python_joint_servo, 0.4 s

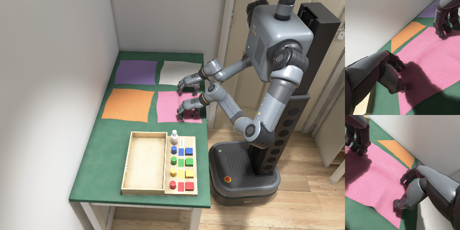R joints -24 18 -39 121 -35 -58 53, 407 -134 22, 16 0 -99, 98 -13 16, 59, tips 18 11 124, 27 87 125, 6 87 125, -16 87 121. L joints 29 45 -83 118 -13 -71 91, 430 36 20, 13 -2 -99, -98 13 -13, 43, tips 17 -17 124, 26 -77 124, 6 -77 124, -15 -77 121. Torso joints 709. Base. Camera 602 1020 1051, -6 -69 -72, -100 9 0
right.servo_j([-0.427, 0.320, -0.674, 2.109, -0.603, -1.007, 0.924])
right.gripper.move(0.059)
right.move_thumb(0.018, 0.011, 0.124)
right.move_index(0.027, 0.087, 0.125)
right.move_middle(0.006, 0.087, 0.125)
right.move_ring(-0.016, 0.087, 0.121)
left.servo_j([0.504, 0.792, -1.452, 2.059, -0.226, -1.237, 1.592])
left.gripper.move(0.043)
left.move_thumb(0.017, -0.017, 0.124)
left.move_index(0.026, -0.077, 0.124)
left.move_middle(0.006, -0.077, 0.124)
left.move_ring(-0.015, -0.077, 0.121)
torso.move(0.709)
base.move(0.000, 0.000, 0.000)

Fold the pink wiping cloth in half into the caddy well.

right.servo_j([-0.464, 0.328, -0.687, 2.120, -0.633, -0.992, 0.939])
right.gripper.move(0.075)
right.move_thumb(0.017, -0.005, 0.122)
right.move_index(0.027, 0.086, 0.125)
right.move_middle(0.006, 0.088, 0.125)
right.move_ring(-0.017, 0.087, 0.121)
left.servo_j([0.482, 0.800, -1.466, 2.075, -0.254, -1.249, 1.600])
left.gripper.move(0.054)
left.move_thumb(0.017, -0.007, 0.124)
left.move_middle(0.006, -0.078, 0.124)
left.move_ring(-0.016, -0.077, 0.121)
